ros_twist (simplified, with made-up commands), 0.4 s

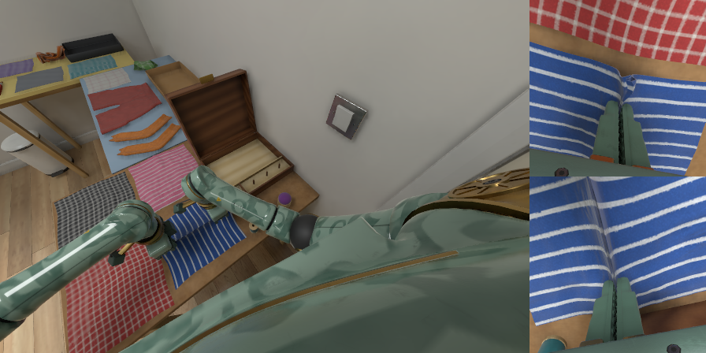R 399 3 34, 2 0 -100, 98 18 2, 2. L 372 166 37, 2 0 -100, 99 16 2, 2. Base. Camera 112 -32 619, 51 -25 -82, -45 -89 0

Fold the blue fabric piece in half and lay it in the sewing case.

right_twist: {linear: {x: 0.004, y: 0.000, z: 0.073}, angular: {x: 0.02, y: -0.10, z: 0.00}}
right_gripper: {position: 0.001}
left_twist: {linear: {x: 0.003, y: 0.001, z: 0.071}, angular: {x: 0.02, y: -0.11, z: 0.00}}
left_gripper: {position: 0.001}
cmd_vel: {linear: {x: 0.000, y: 0.000}, angular: {z: 0.000}}
